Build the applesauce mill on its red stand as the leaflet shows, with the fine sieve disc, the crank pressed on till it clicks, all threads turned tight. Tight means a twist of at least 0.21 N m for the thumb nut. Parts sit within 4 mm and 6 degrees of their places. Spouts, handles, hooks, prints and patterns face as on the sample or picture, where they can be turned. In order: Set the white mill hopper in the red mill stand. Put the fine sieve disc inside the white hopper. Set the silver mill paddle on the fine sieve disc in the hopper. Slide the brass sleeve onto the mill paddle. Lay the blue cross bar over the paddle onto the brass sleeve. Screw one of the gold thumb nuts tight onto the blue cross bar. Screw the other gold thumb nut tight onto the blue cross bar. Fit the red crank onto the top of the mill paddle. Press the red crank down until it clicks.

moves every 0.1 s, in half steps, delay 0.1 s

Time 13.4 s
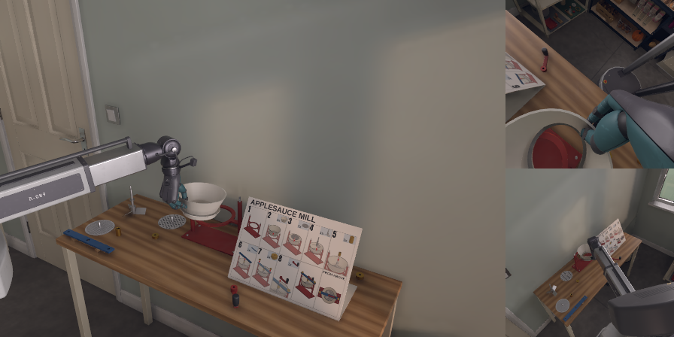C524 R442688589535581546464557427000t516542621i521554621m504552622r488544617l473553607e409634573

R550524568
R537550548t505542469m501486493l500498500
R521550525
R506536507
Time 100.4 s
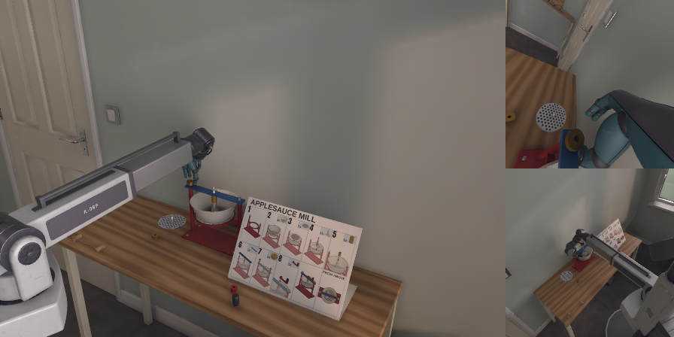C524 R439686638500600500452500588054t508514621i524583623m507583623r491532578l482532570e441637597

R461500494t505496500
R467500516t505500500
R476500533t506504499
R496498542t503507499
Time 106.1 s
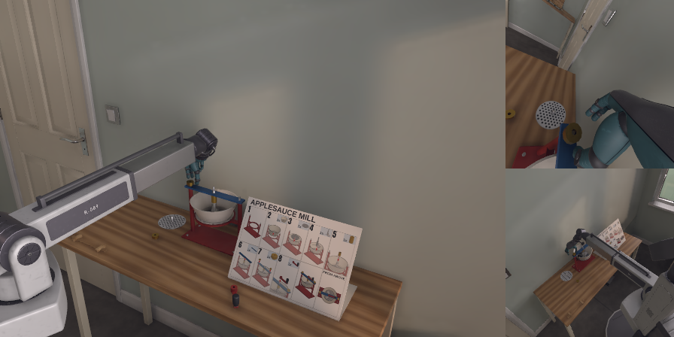C524 R441687640500600500452500588056t515512622i524583623m507583623r491532578l482532570e443638598

R469498477
R462498487t505500500
R474500480t505502500
R494500469t505504499
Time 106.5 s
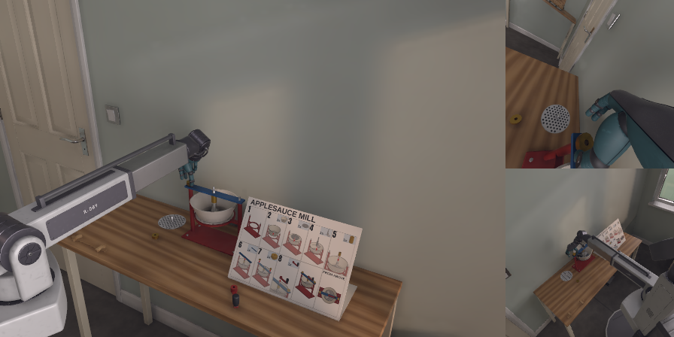C524 R435687636500600500452500588059t512509622i524583623m507583623r491532578l482532570e437638594

R525498478
R543498497t499501500
R533500504
R517500501
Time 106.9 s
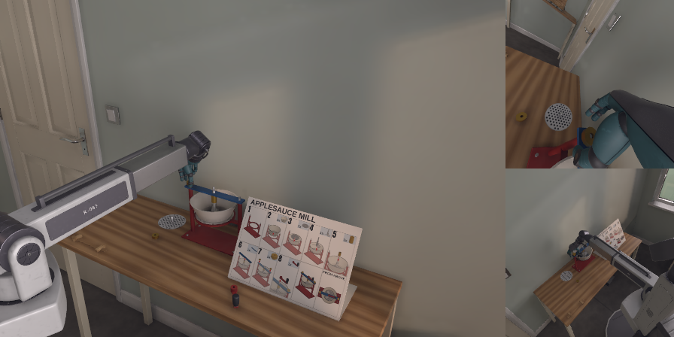C524 R438687632500600500452500588055t516513622i524583623m507583623r491532578l482532570e439638590

hold
hold
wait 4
R502500501t500503500i500495500m500496500
R501502503500502500500t500507500i500491500m500493500
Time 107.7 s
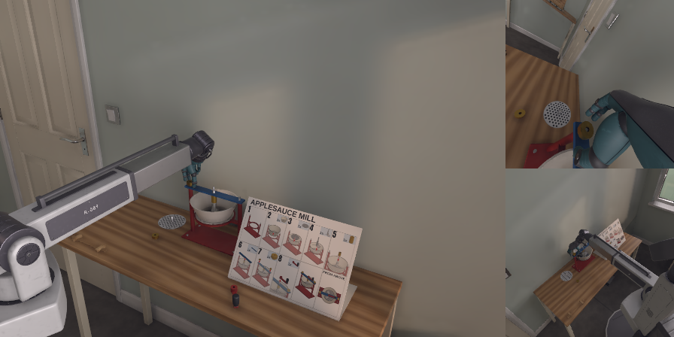C524 R440687633500600500452500588056t515512622i524583623m507583623r491532578l482532570e441638591

Rt500510500i500488500m500490500
R502500501500502500500t500510500i500488500m500489500
Ri500489500m500489500
R503500499500502500500t500504500i500490500m500489500
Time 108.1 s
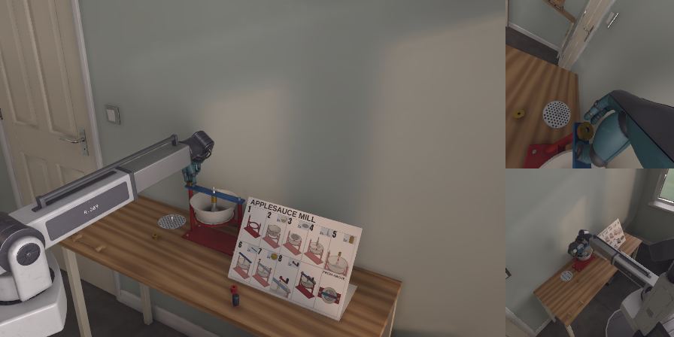C524 R440687633500600500453500588036t515521622i524571623m507573623r491532578l482532570e441638591

Rt500504500i500495500m500495500
R503498499500502500500t500507500i499500500m500495500
R503498497500504500500t500506498i499496499m500497498
R503500499500512500500t502518494i498489498m499490496r500499496l501500497
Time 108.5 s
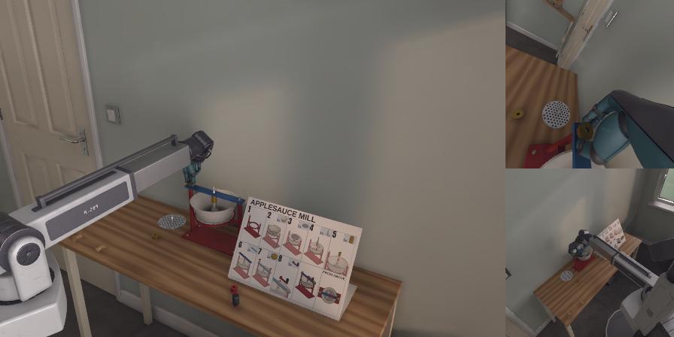C524 R440687633500600500454500589025t515525623i524565623m507564623r491532578l482532570e440638591

R503500499500538500500t503529487i498482494m499484492l502499496
R503500499500562500500t504532486i497481494m499483492r500499496
R501498498500572500500t505530488m499485494r500499496l502500496
R501498498501574498500t506523491i497486496m499488495r500499496l501499496
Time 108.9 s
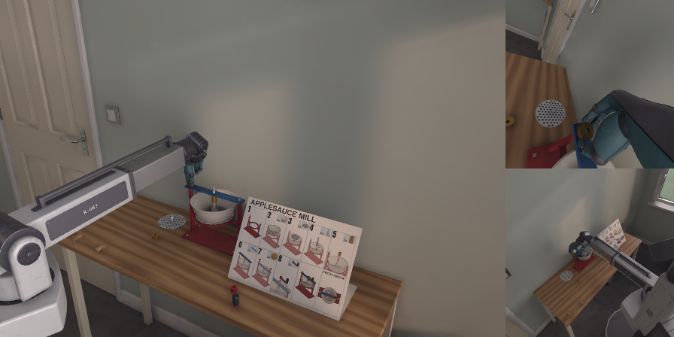C524 R440687633500600499479501598020t513527621i525563623m507562622r491531575l483531567e434638587

R503498499501574498500t508525491i497485496m499487495r500499496
R503498499501568498500t511528488i497483495m499485493r500499496l501500496
R500498500501544498500t512531487i496482495m499484493r500499496l501500496
R500498500t513532485i496481494m499483492r500499496
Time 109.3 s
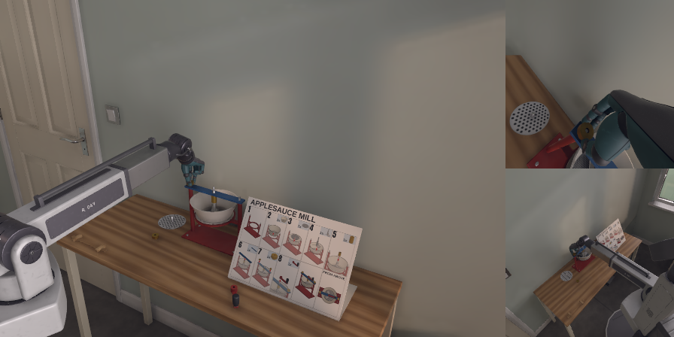C524 R440687633500600500532500595018t509528621i525562623m506561622r491530571l483530562e421638585

Rt515532485i496482494r500499496l501500497
Rt516529487i496485495m498486493r500500496
R501498498500508500500t516523491i496488496m498489495r500500496l500501498
R499498497499544502500t516519494i497490498m498491497r500500496
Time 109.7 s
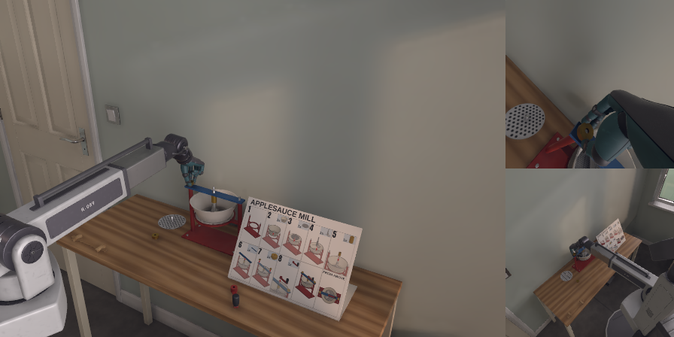C524 R440687633500600500539500592018t508528621i525561623m507561622r492528567l483530558e419638585

R500500500499584502500t515517495i498491498m500493498
R498498499498604499500t516520493i498487497m500490496
R498498499499602497500t515519494i498489497m500490496
R499498502501566498500t516521493i497489497m499488495
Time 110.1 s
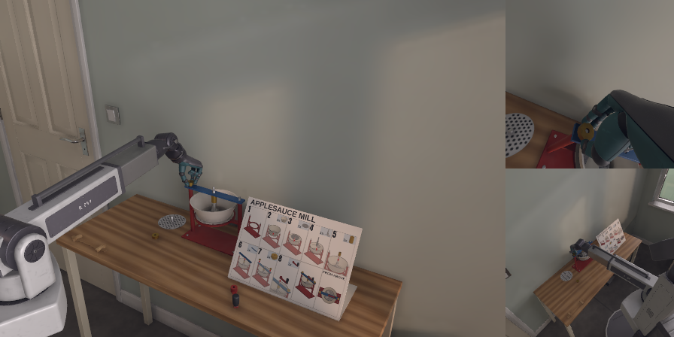C524 R440687633499600500579501562020t509527621i524561623m506563623r492528564l483531556e409638591

Rt518521492m499487494
R501498498498506499500t513521493i497491498
Rt511527489i497488496m500483492l501500501
Rt511532486i497484495m499480490
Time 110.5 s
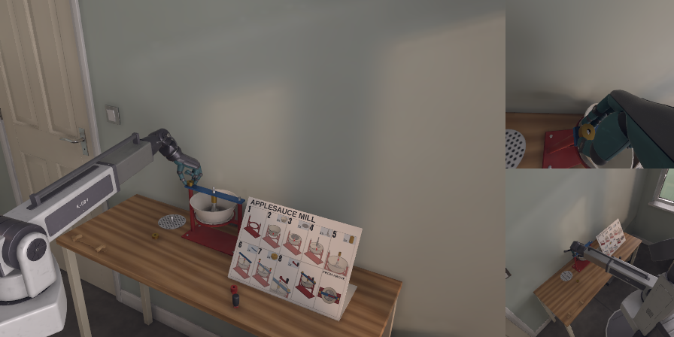C524 R440687633500600500593500537020t515527622i524560622m506564624r492528564l483531556e405638597

R501498498500506500500t511534484m499479489
R501498498500530500500i497483494
R501498498500554500500t511533485m502481491
R503498499500566500500t511531486i496484495m501482491
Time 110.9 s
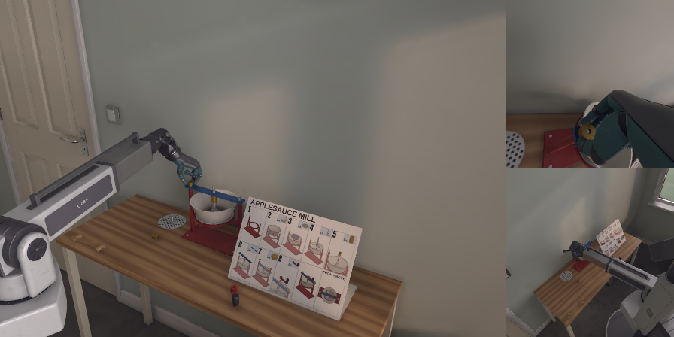C524 R440687633500600500596500529019t514528622i525559622m504563623r492528564l483531556e404638599

R503498497500564500500t514528488i496486496m500483493
R502498496498540499500t516523491i496490497m498484493
R501498492497516501500t506513496i497496499m500487495
Rt491500500i499501500m500491497
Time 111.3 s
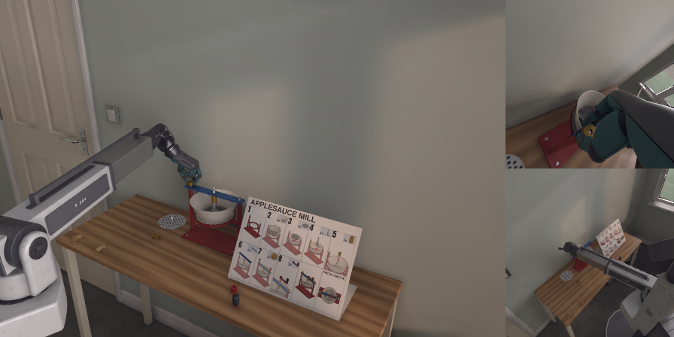C524 R440687634501600500599499489007t525538619i524555621m506565623r492528564l483531556e402638610

R498496490t488493503i500502501m501493498
R500498496500500500500t489493502i500502501
R500498496t490495502r500501499l500500502
Rt492498500m500494498
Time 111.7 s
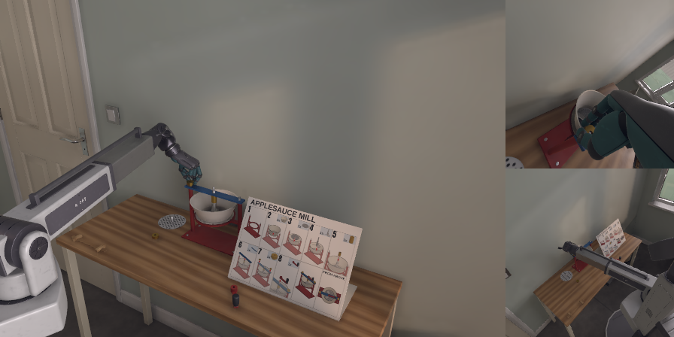C524 R441687634500600500599500487010t524536620i524557622m506565624r492528564l483531556e403638611

hold
hold
R501498498500500500500
hold
hold
